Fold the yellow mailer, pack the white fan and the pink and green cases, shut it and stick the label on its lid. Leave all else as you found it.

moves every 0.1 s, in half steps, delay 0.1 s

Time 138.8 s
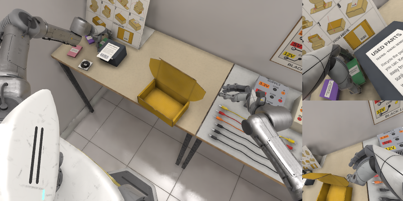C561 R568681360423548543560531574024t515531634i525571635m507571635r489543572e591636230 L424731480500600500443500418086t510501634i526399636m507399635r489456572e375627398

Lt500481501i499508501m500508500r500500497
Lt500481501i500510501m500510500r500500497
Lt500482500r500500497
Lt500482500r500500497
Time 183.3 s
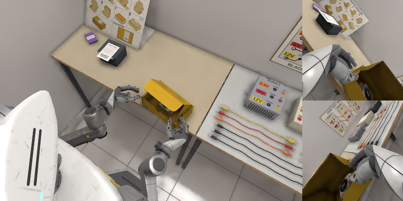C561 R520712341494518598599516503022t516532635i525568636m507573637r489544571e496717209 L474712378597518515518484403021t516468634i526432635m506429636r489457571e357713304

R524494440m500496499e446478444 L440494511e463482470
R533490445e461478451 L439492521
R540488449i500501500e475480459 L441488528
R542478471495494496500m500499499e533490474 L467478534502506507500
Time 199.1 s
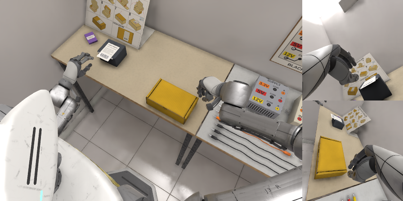C561 R549692361500600505464495593008t517539634i524563635m506564635r489565631e586596265 L418699417546541579479591465026t515471634i525429635m507428635r489457571e362714289

hold
R498498499
L496498499
R496498499 L494498498
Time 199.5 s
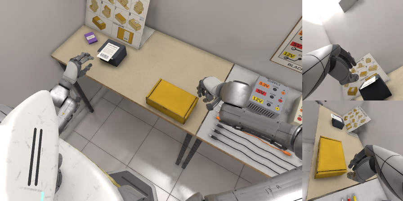C561 R549692361500600505465496593012t516537634i524564636m506565635r489565631e586596265 L418698417546541579479591465026t515471634i525429635m507428635r489457571e362714289

L496498499
R498500499
hold
hold
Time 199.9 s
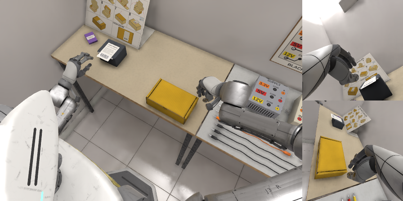C561 R549692361500600505465496593012t516537634i524564636m506565635r489565631e586596266 L417698417546541579479591465026t515471634i525429635m507428635r489457571e361714289

L504520507501498498500
L513548521503498497500
L519564529505498497500
L520566531
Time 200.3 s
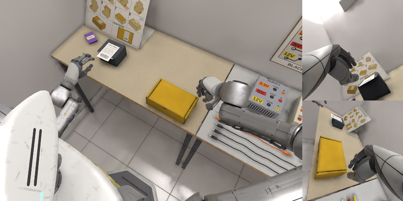C561 R549692361500600505465496593012t516537634i524564636m506565635r489565631e586597266 L419703419546539580481592466026t515471634i525429635m507428635r489457571e365715290

L518548530502500499500
L518526530
L518512530
L517508532
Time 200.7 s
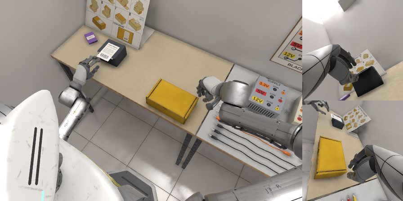C561 R549693361500600505465496593012t516537634i524564636m506565635r489565631e586597266 L423714426546537581482593468026t515471634i525429635m507428635r489457571e373718296

L517506532
L517506532
L512504522
hold
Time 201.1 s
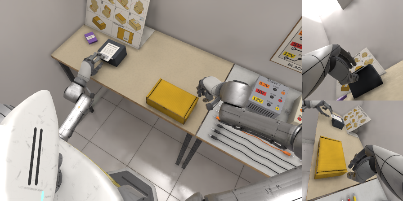C561 R549693361500600505465496593012t516537634i524564636m506565635r489565631e586597266 L427716434546537581482593468026t515471634i525429635m507428635r489457571e377719303

hold
L499498498t500498500i500499500
Lt501495500i500503500m500504500
Lt501494500m500505500
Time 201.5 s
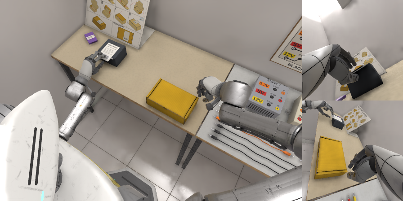C561 R549693361500600505465496593012t516537634i524564636m506565635r489565631e586597266 L428716435546537581482593468026t515470634i525429635m507428635r489457571e377719304

Lt501495500i500504500m500505500
Lt501495500i500504500m500505500
Lt501495500i500504500m500505500
Lt501496500i500504500m500505500
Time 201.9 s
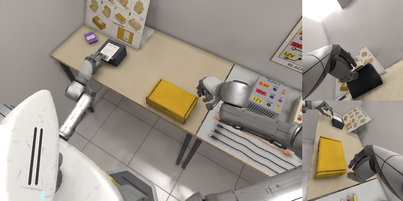C561 R549693361500600505465496593012t516537634i524564636m506565635r489565631e586597266 L428716435546537581482593468014t516464634i525433635m507434635r489457571e378719304

Lt501496500i500504500m500505500
Lt501496500i500504500m500505500
Lt501496500i500504500m500505500
Lt501496500i500504500m500505500
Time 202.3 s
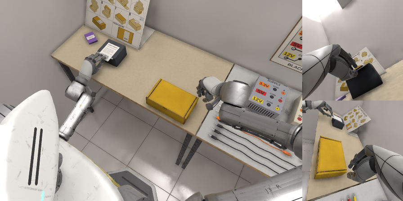C561 R549693361500600505465496593012t516537634i524564636m506565635r489565631e586597266 L428716435546537581482593468003t517458634i525438635m507441635r489457571e378719304

L499488498502500499500i500504500m500500499
L497476495505500497500i500504500
L495468494507500496500t501496499i500500499m499504499
L494464492508500494500t501490496i499503498m499507498r500500499
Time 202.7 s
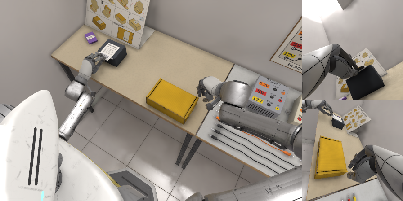C561 R549693361500600505465496593012t516537634i524564636m506565635r489565631e586597266 L428714435546535581482594469000t517457635i526442636m507441635r489457571e378719304

L491458483507500496500t502484494i498506498m499510497r500500497
L483452472t502482493i498509497m499508496
L479446465t501483493r500500497
L478446462t501482493i498509496m500506497r500500497
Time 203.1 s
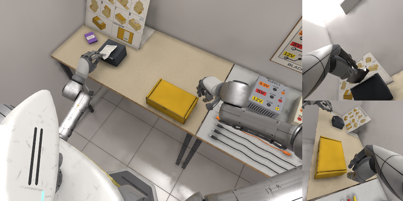C561 R549693361500600505465496593012t516537634i524564636m506565635r489565631e586597266 L426705431547531583485595473000t518455634i525442636m506446635r489457568e376719301

L485462473t501483493r500500497
L493484488t501484494r500499497
Lt501486495i498508497m500505498r500499497
Lt500489496i498507497m499504498r500499497
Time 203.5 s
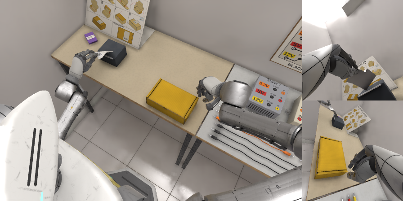C561 R549693361500600505465496593012t516537634i524564636m506565635r489565631e586597266 L423697426547531583485595473000t518454634i526442635m507446635r489456565e372717297

Lt500489496r500499497
Lt500489496e495500503
Lt500489496r500499498e484496504
Lt500489496r500499499e477494506
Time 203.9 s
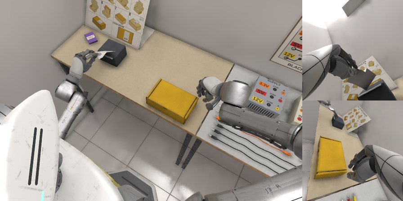C561 R549693361500600505465496593012t516537634i524564636m506565635r489565631e586597266 L423697426547531583485595473000t518454634i525442635m506446635r489455561e371717297

L498498499t500489496e477494506
Lt499489496r500499500e480494504
Lt499489496e480494504
Lt499489496e482494503
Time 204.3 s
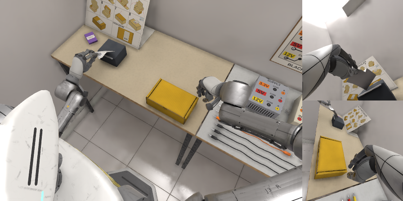C561 R549693361500600505465496593012t516537634i524564636m506565635r489565631e586597266 L423697426547530583485595474000t518454634i525442635m506446635r489454560e366716297

Lt499489496e482496503
Lt499489496e484496504
Lt499489496m500504498e486496504
Lt499489496e486494504
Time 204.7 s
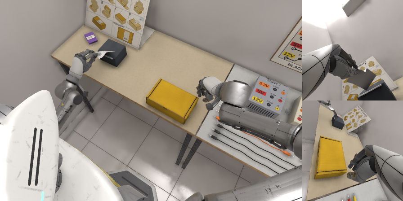C561 R549693361500600505465496593012t516537634i524564636m506565635r489565631e586597266 L423697426547530583485595474000t518454634i525442635m506446635r489453560e362715298

Lt498489497e486494504
Lt498489497e486496504
Lt498489496e486496504
Lt498488495e483494507
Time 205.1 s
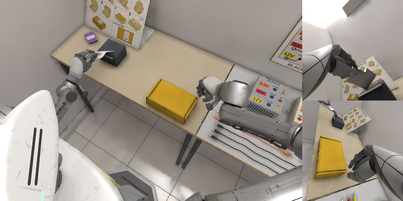C561 R549693361500600505465496593012t516537634i524564636m506565635r489565631e586597266 L423697426547530583485595474000t518454635i525442635m506446635r489453560e359714299

L514494489t498489496e437470529
R498500499 L537494474t498488495m500505497e421458541
R496502501 L552496459t498486495i498509497m500506497e443468535
R497506503 L568494449498502501500t498484494e473484527
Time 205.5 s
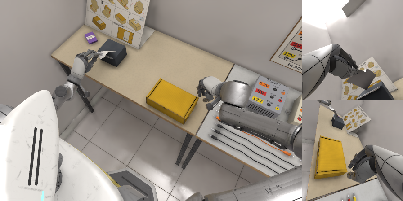C561 R549693361500600505465496593012t516537634i524564636m506565635r489565631e586597266 L427696424547530583485595474000t518454634i525442635m506446635r489453560e349709303

R498506501500498500500 L579492445498504501500t498484494e495496524
R498506501 L587490441t498484494e510504522
R497506503 L587488441t498485494i498509496e521510519
R497504503 L585488440498504501500t498485494e531516516
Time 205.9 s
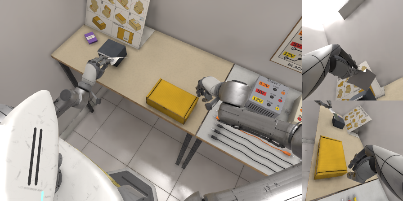C561 R549694362500600504464496593012t516537634i524564636m506565635r489565631e586598267 L443695413547531582484595473000t518454634i525442635m507446635r489453560e347707307

R497504503 L585488440t498485494e538520512
R495506503502498501500 L585490440t498485494
R497506503 L587488441500504500500t498485494
R498506501 L585488440t497485494
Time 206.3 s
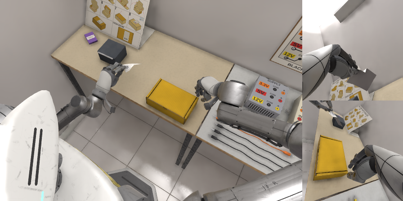C561 R548696363500600505463495593012t516537634i524564636m506565635r489565631e586599268 L461693400548533581484595472000t518454634i525442635m507446635r489453560e355712309

R495504503 L585490440500504500500t497485494e565524492
R496502501 L585490440498504499500t497485494e571524488
L585490440498504501500t497487495i499508497m499504498e573520487
L585490440t497485494m499505497e571516494
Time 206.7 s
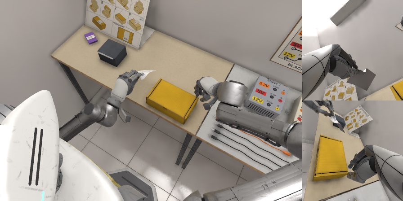C561 R548697364500600505463495593012t516537634i524564636m506565635r489565631e586601269 L480691388549533580483594472000t518454634i525442635m507446635r489453560e369717307

L585492440t497485494i498509497e561510525
L585498440498502501500t497487495i498507497e557504555
L584506442t497486494i498508496e559500568
L584514442495502503500t497485494e565496568
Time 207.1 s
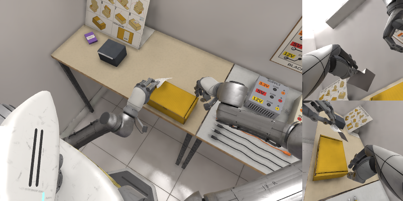C561 R548697364500600505463495593012t516537634i524564636m506565635r489565631e586601269 L499690375550534580482594471000t518454634i526442635m506447634r489453560e383719310

L582518441495502503500t496486494e573494555
L559514455t496486494e557496526
L528508477t496486494
L509504492t496486495
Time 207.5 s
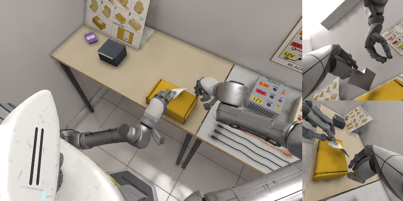C561 R548697364500600505463495593012t516537634i524564636m506565635r489565631e586601269 L515694364550537579480593469000t518454634i526443634m506447634r489453560e397719320

L504504495t496486495
Lt496486495
Lt496486494
L498498499t496486494
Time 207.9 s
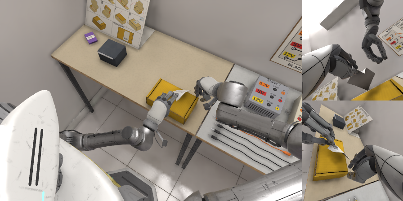C561 R548697364500600505463495593012t516537634i524564636m506565635r489565631e586601269 L517695362550537578480593469000t518454634i526443634m506447634r489453560e398719319

Lt496486494
Lt496486495
Lt495486495
L498498499501502502500t495486495
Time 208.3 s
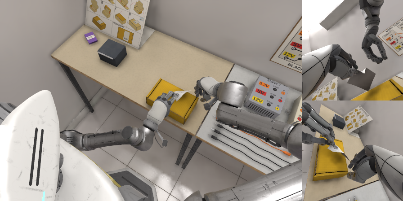C561 R548697364500600505463495593012t516537634i524564636m506565635r489565631e586601269 L517695362550537578480593469000t518454634i526443634m506447634r489453560e398719319

L498498499506504508500t495486494m500505497
L499498498510506516500t495486494
L501498498513506519500t495486494
L501498498514506517500t495486495m499505498
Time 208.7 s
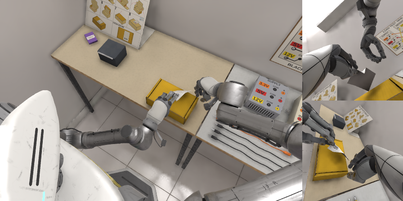C561 R548697364500600505463495593012t516537634i524564636m506565635r489565631e586601269 L518695362550537578474593473000t518454634i526443634m507447634r489453560e397718322

L498498499514506517500t495486495
L499498498513508519500t495486495
L501500498511508518500t495486494
L500502500512506516500t495486494m500505497
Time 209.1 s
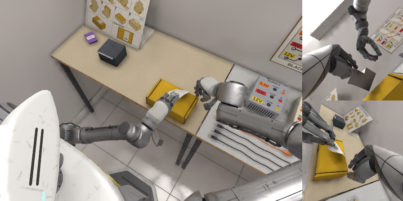C561 R548697364500600505463495593012t516537634i524564636m506565635r489565631e586601269 L518695362548536580460590484000t518454634i526443634m506447634r489453560e395717328

L500504500514506517500t495486495
L499506498513508519500t495486495
L499506498513508519500t495486494
L501506498512506516500t495486494
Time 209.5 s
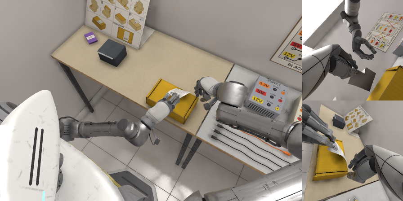C561 R548697364500600505463495593012t516537634i524564636m506565635r489565631e586601269 L518696362548534581448585495000t518454634i526443634m507447634r489453560e393715335

L501506498512506516500t495487494
L501504498512506516500t495486495
L498502499t495486495
L496500501501502502500t495486495
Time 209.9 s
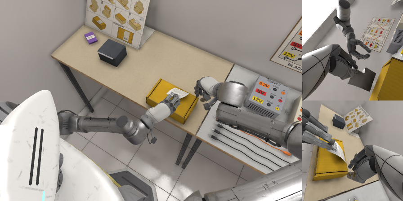C561 R548697364500600505463495593012t516537634i524564636m506565635r489565631e586601269 L519697362547533582438578505000t518454634i526443634m507447634r489453560e392712341

L496498499t495486495
Lt495486494
Lt495486494
R496498501 Lt495486494
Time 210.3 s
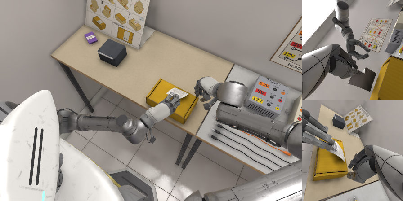C561 R548697364500600505463495593012t516537634i524564636m506565635r489565631e586601269 L519697362547533582437577506000t518454634i526443634m507447634r489453560e392711342

R478500516 L498500501500502500500t495486495
R453502538 L494500505t495486495
R434504553 L493502508500504500500t495486495
R430504558e472518573 L493502508500506500500t495486494
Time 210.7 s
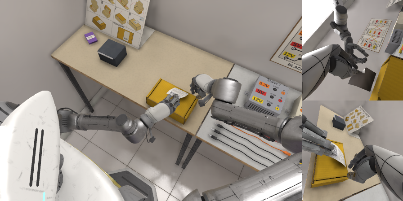C561 R542697369499600505463495593012t516536634i524564636m506565635r489565631e585603273 L519698362548533581437577506000t518454634i526443634m507447634r489453560e391711343

R432510553e471524569 L494504505t495486494
R436522545501502498500 L496504501t495486494
R454530528 L498508499t495486495
R480530511 L499508498t495486495
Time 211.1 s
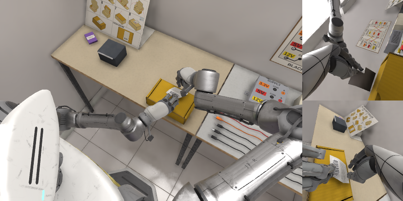C561 R528701380500600504464496593012t516536634i524564636m506565635r489565631e579608287 L518699364550533580437577508000t518454634i526443634m507447634r489453560e389710345

R496532501 L499504498t495486495
R501532498 Lt495486494
R499528498 L500500500t495486494
R499524498 L498504499t495486494
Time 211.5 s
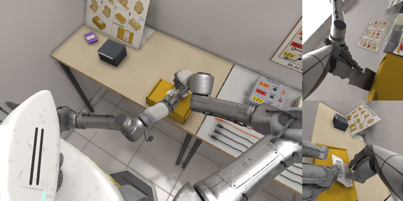C561 R527708381500600504464496593012t516536634i524564636m506565635r489565631e578616290 L518700363550533580437577508000t518454634i526443634m507447634r489453560e389710344

R498520499 L499506498t495486495
R499520498 L499506498t495486495
R499520498 L499506498t495486495
R499520498 L499506498t495486494
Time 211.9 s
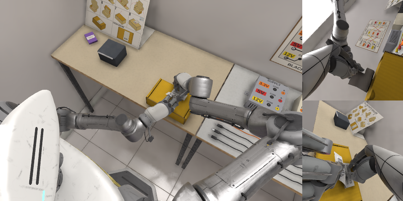C561 R527713381500600505464496593012t516537634i524564636m506565635r489565631e578621290 L518702363550533580437577508000t518454634i526443634m507447634r489453560e389711344

R500516500 Lt495486494
L498500499t495486494
Lt495486495
Lt495486495
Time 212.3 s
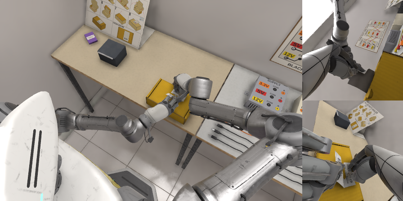C561 R527714381500600505464496593011t516537634i524564636m506565635r489565631e578622290 L518702363550533580437577508000t518454634i526444634m507447634r489453560e389711343

Lt495486495
Rt500498501 Lt495486494
Lt495486494
L499500502t495486494
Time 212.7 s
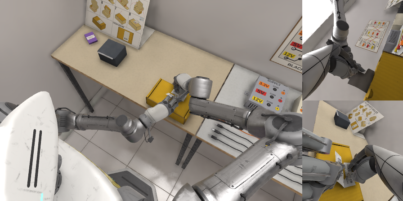C561 R527714381500600504464496593011t516537634i524564636m506565635r489565631e578622290 L518702363550533580437577508000t518454634i526443634m507447634r489453560e389711343

Lt495486495
Lt495486495
Lt495486495
Rt500498501 Lt494486494
R503508497t500497501 Lt494486494
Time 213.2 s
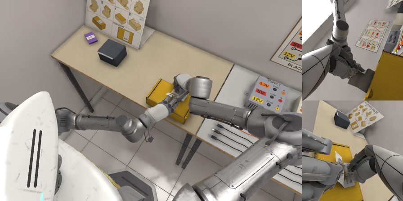C561 R527714381500600504464496593011t516537634i524564636m506565635r489565631e578622290 L518702363550533580437577508000t518453634i526443634m507446634r489453560e389711343

R513492491502498501500 Lt494486494
R528478483 Lt494487494
R540474470 Lt494487494
R545482461t500501500 Lt494486495
